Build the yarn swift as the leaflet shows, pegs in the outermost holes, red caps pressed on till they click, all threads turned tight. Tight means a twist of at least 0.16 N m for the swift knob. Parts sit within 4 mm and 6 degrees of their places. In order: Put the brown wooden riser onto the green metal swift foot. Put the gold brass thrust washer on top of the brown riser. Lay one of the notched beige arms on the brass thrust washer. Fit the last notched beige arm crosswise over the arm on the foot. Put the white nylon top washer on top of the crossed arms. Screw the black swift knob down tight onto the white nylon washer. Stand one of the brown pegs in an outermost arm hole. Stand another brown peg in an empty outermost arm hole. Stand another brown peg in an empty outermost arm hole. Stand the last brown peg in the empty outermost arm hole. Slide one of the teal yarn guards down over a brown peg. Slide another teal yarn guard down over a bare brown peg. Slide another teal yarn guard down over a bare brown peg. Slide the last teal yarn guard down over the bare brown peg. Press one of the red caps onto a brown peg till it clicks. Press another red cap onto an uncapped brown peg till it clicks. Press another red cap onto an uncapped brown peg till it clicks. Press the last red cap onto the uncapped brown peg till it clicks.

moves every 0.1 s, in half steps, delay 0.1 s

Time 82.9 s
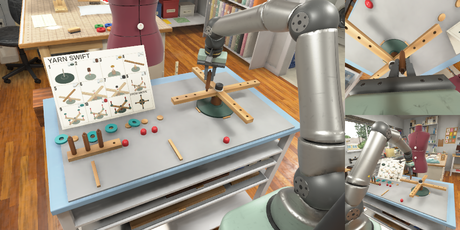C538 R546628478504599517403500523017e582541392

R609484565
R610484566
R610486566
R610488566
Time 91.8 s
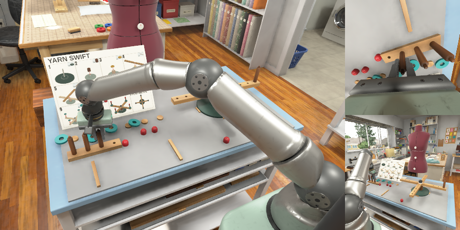C538 R437661415497599517401500483017e521574382

R517444504
R535456508
R570466513
R601472521
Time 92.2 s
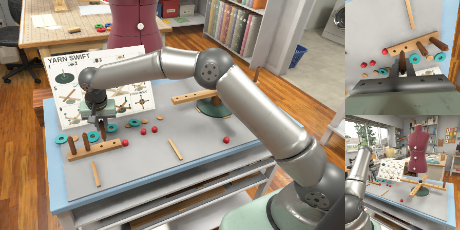C538 R443650416497598517401500483017e526567381

R617478525e587424509
R621482523e588432504
R624484525e585438497
R623484523
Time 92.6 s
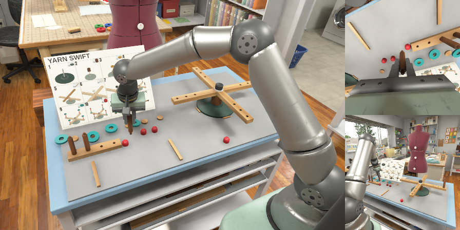C538 R469645422496598517401499483017e544550382

R622484525
R622484525
R622486525
R622486525
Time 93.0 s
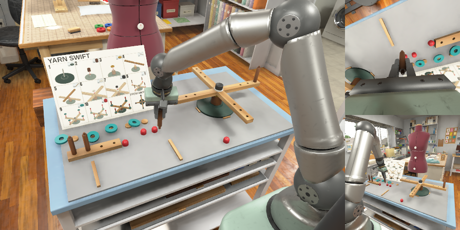C538 R496642427496598517401499483017e562538378

R622484525
R624484525
R622486525
R621486523
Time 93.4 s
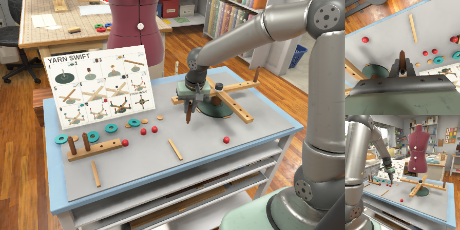C538 R524638433496598517401499483017e577531371

R622486525
R624486525
R624486525
R621488523
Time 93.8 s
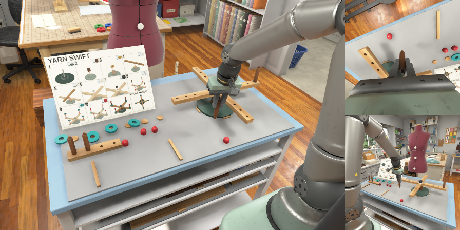C538 R551635438496599517401499483017e587527363

R620490526
R615496524
R589504519
R561510513
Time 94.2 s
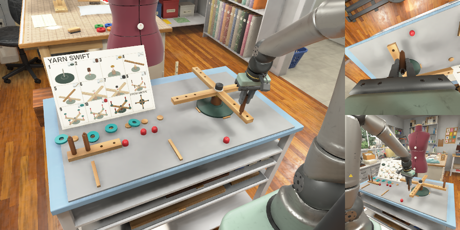C538 R577634443496599517401499483017e592526359

R531508507
hold
hold
hold
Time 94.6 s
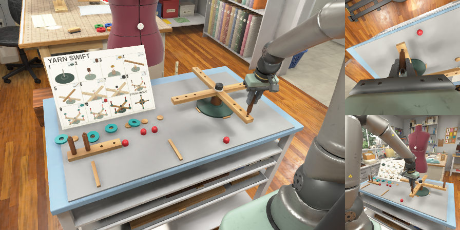C538 R583635445497599517401500483017e594526361

R499506498
R499512498
R500512500
R500508500
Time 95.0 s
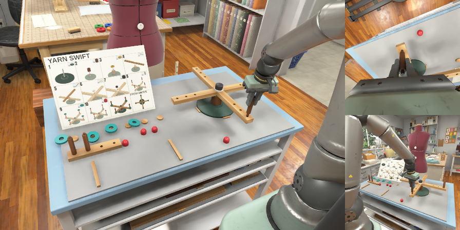C538 R583637444497599517401500483017e594526361

R498504501
hold
R500500500
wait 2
R501502502
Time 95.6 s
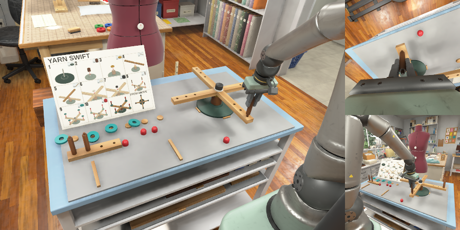C538 R582638444497599517401500483017e594527362

R501508502
R500512500
R499514498
R499512498
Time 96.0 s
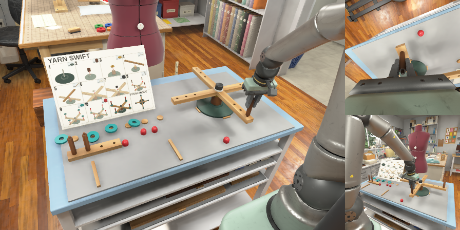C538 R583639445497599517401500483017e594527363

R500508500
hold
hold
hold
R500500500500500500517
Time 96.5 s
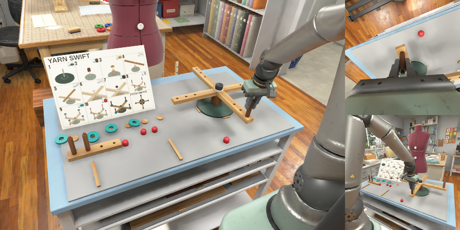C538 R582641444497599517401500483017e594527364

hold
hold
hold
R500484500
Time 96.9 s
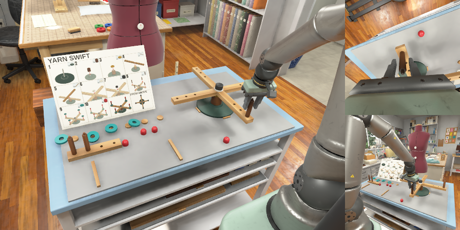C538 R582641444497599517401500483034e594527364

R500456500
R497436499
R493434498
R472452494500498500500
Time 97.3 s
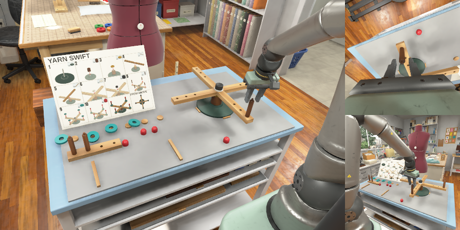C538 R582631444497599517401500483034e593526359

R434478485500496500500
R401498479499494498500
R384510477499494498500
R376514475500494500500
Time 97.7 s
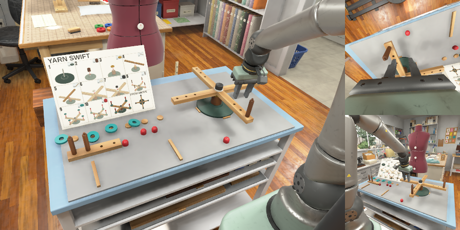C538 R566626441497599517402501480034e591525355

R376516474501494502500
R375516472501494502504e482508535
R375518472498494501500e476512542
R378518473498494501500e466516544
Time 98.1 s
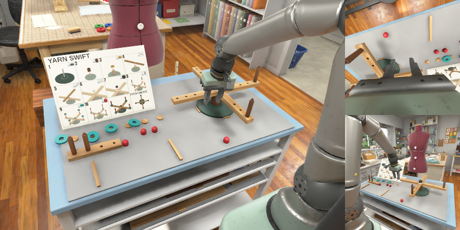C538 R538630435496599517403501475038e587526360

R375518472501494502500e457518545
R376518474501494502500
R376518474500494500500
R376518474500494500500
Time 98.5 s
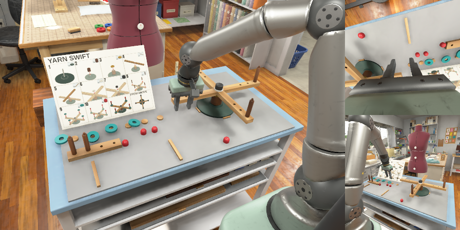C538 R510634429495599516404500471038e577531371

R376516474501494502500
R378516473501494502500
R377518471500494500500
R376518474500494500500
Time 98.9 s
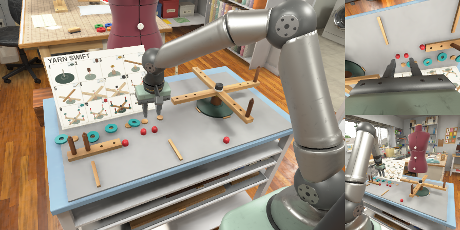C538 R478638422495599516406501466038e557541380

R376518474501494502500
R376516474501494502500e415566514
R376516474501494502500e413574508
R378518475501494502500e411580496
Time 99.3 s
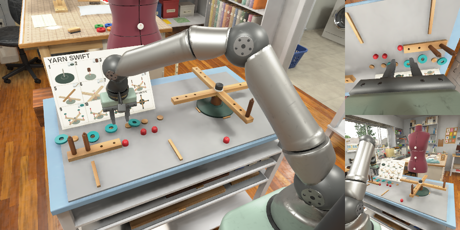C538 R454642417494599516407500463038e542552383

R379518472501494502500e407590487
R394514477e415592482
R419512485501496502500e434580479
R451506491e457552484
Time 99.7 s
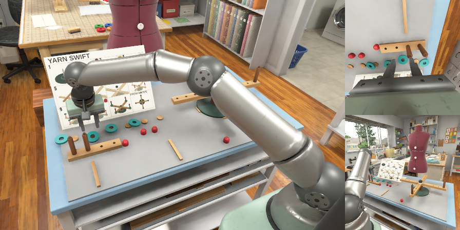C538 R429645411494599515409500459038e522572381

R479500495e483522494
R496498500
hold
hold
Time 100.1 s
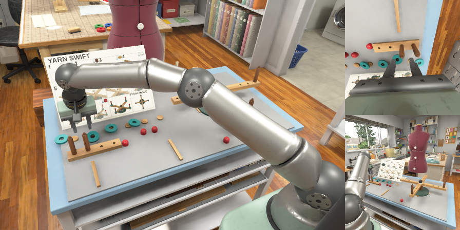C538 R425646410493599515409500459038e517579379

hold
R501528502
R501558502
R500566500501500497500
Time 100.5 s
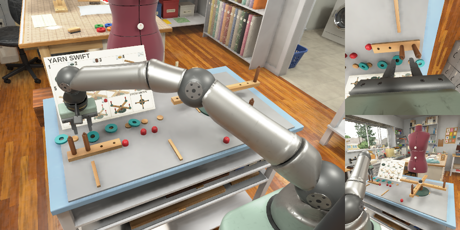C538 R425650410493599516409500459038e517579379

R500556500
R500538500
R501522502500500500462
R500508500
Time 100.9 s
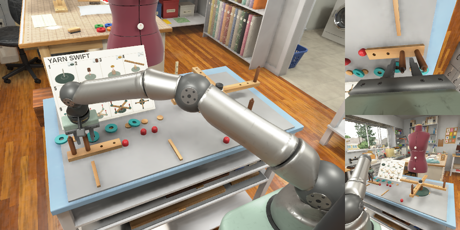C538 R425661410494599516409501459037e515584380

hold
hold
R500498500
R500474500
R503448501
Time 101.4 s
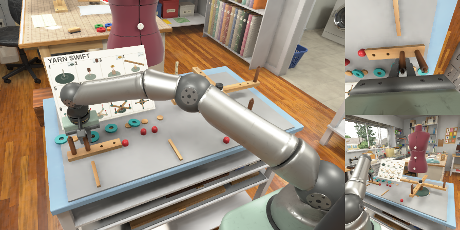C538 R425661410494599516409501458017e515584380

R512442508
R528454521500498500500
R555464543500496500500
R581468558500496500500
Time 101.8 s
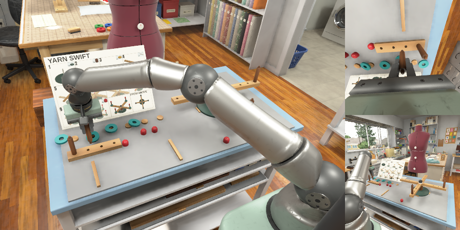C538 R430649414493598516410501457017e519577380

R595472568498496501500e580434544
R599476571498496501500e581442541
R599478573499496498500e577450532
R599478573499496498500e573456527
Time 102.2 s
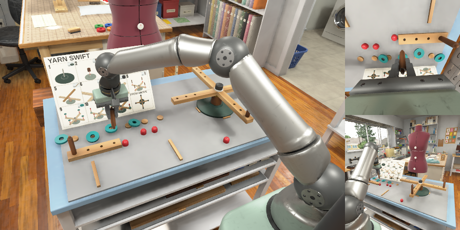C538 R451644429492598516411500455017e535563389

R599480573500496500500e572462523
R600480575500496500500e571468522
R599478573500496500500e567474519
R599480573500496500500e565478518
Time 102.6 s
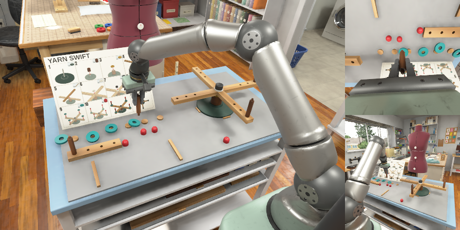C538 R473639445491598515412500452017e552554394

R599480573499496498500e563484518
R599482573499496498500
R597486572500496500500
R594490569500496500500
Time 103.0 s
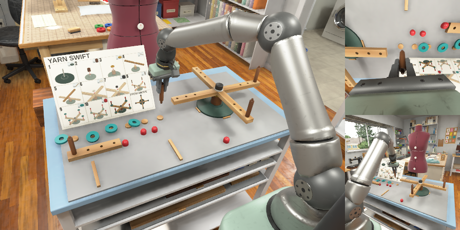C538 R496635462491599515414500449017e566550398

R572500553
R549508537502498499500
R524508518
hold
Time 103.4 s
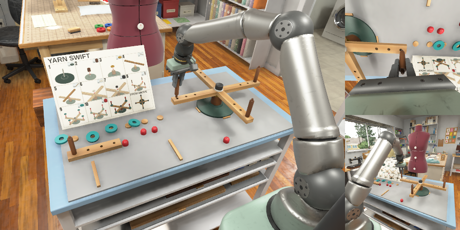C538 R510635472491598515415500447017e575549401

hold
hold
R500504500
R498508501
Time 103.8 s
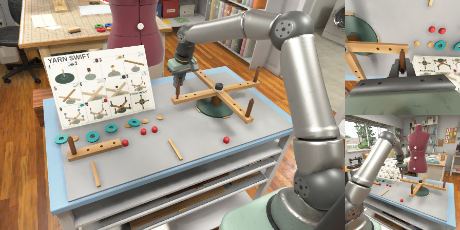C538 R510635472491598515415501447017e575549401

R498510501
R500508500
R499504498
hold
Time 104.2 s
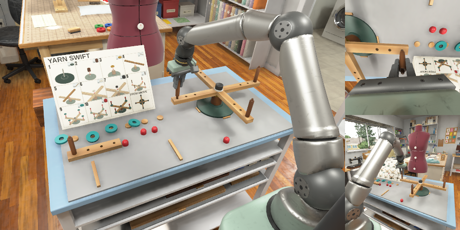C538 R510637472491598515415501447017e575550402

R500500500
R503500501
R500502500
hold
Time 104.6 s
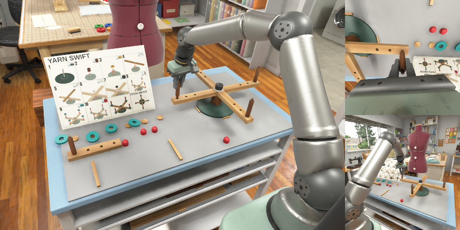C538 R510637472491598515415501447017e575550402

hold
R503500501
R500500500
R497500499
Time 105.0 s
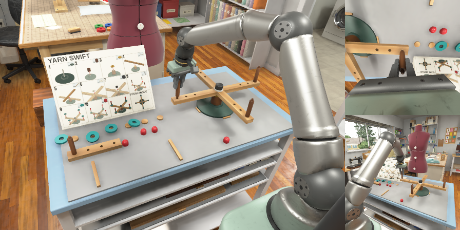C538 R510637472491598515415501447017e575550402

hold
R501502502
R503506501498500501500
R500512500
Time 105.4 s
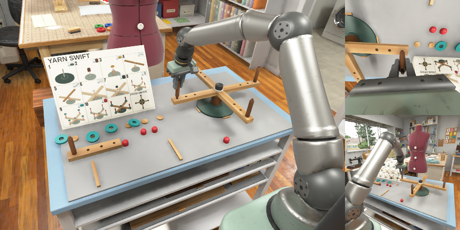C538 R510638472491598515415501447017e574550402

R499514498
R500514500
hold
hold
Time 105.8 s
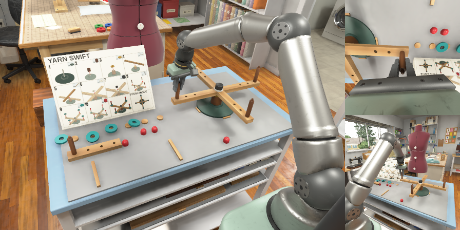C538 R510641472491599514415500447017e574551403

hold
R500500500500500500517
hold
hold
hold
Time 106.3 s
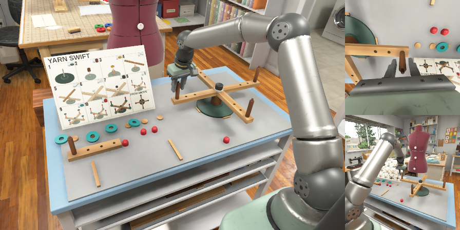C538 R510641472491599514415500447034e574551403

R500494500
R500470500
R500444500
R497434497503500501500
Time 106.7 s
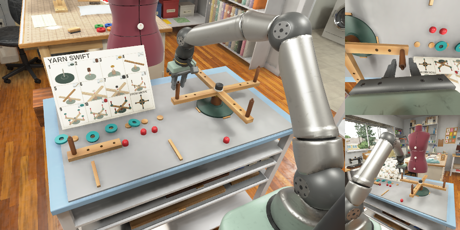C538 R510634472491599515415500447034e575549401

R486440492506500504500e507480480
R457466472509500507500e497480475
R428496453514500508500e479482469
R405512438516500509500
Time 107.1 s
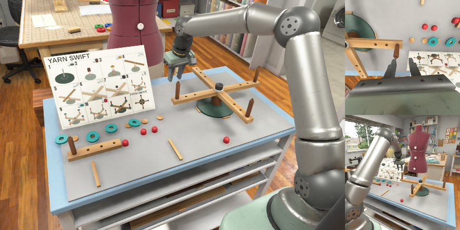C538 R504626468487597520415500447034e575546397

R398518432517500511500
R395520429518500512500
R395522429518500512504
R395522429520500512500
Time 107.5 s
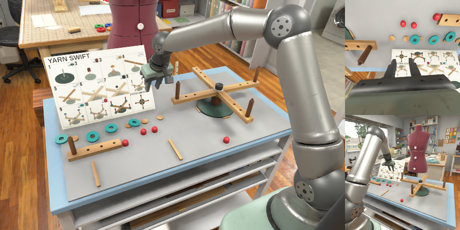C538 R481630453480592533415500447034e565543389

R395522429520500512500
R397522429517500511500
R398522431517500511500e431520461
R395522429518500512500
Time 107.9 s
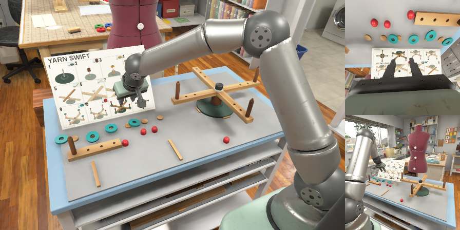C538 R457635437472585545415501447038e550545380

R395522429518500512500
R397520429518500512500
R397522429517500511500
R398522431517500511500
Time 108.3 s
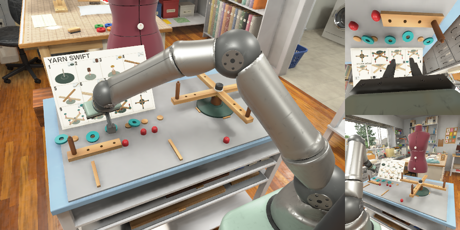C538 R431641420465574557415500447038e529554366

R403520435517500511500
R423514446514498509500
R444510462509498507500
R471506481504500505500
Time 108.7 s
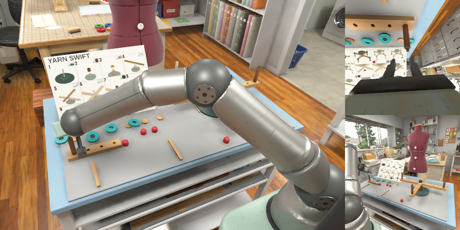C538 R415644408460566564415500447038e518563357

hold
hold
hold
R500500500
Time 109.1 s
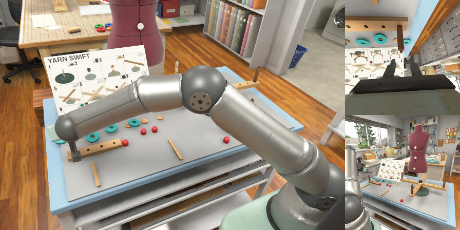C538 R412645407459565565415500447038e516566355

hold
R500516500
R501544502502500499500e486520503
R501562502
R501562502
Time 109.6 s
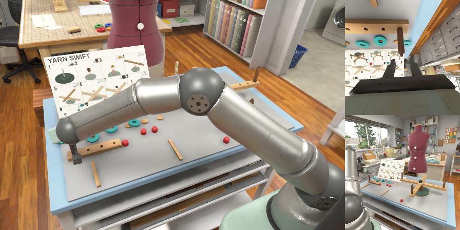C538 R412649407459564565415500447038e515568356

R499548498
R500530500
R500514500500500500462
hold
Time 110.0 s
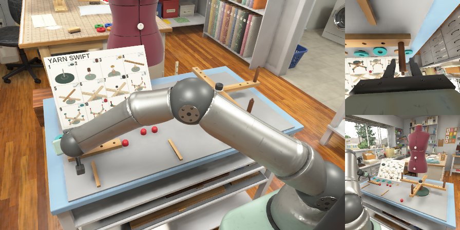C538 R412660407459564565415500447038e511573355

hold
hold
R500486500
R500460500
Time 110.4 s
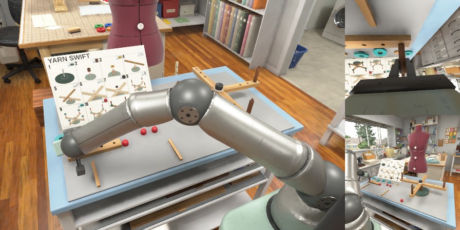C538 R412660407459564565415500447017e511573355

R507446506
R515450516
R534462538
R557472564500498500500
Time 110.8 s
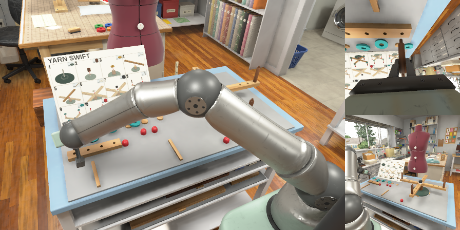C538 R415649410459564565415500447017e517565357

R573480581500496500500
R578484590
R581486591499498498500
R581488593e544468536
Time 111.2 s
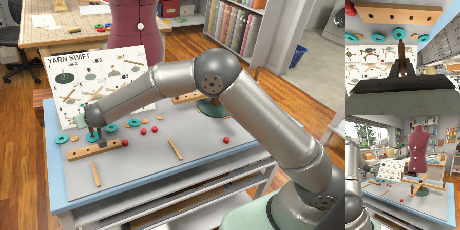C538 R429645425458564564416500445017e524557361

R581488593500498500500e542472535
R581488593e540478530
R583488590500498500500
R581488591500498500500
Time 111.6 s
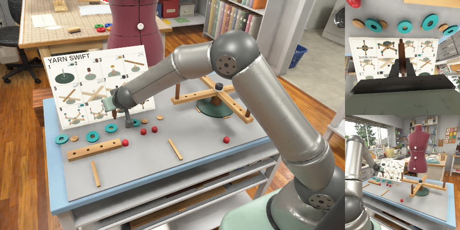C538 R447643446457564564417501444017e533551368

R581490593500498500500
R581490593500498500500
R583488590500498500500
R581488591500498500500
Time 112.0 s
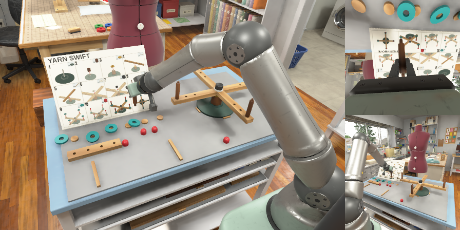C538 R465640466456564563418501443017e541549377

R581488593500496500500
R581488591
R581486593501498502500e553510552
R578488590e548514550
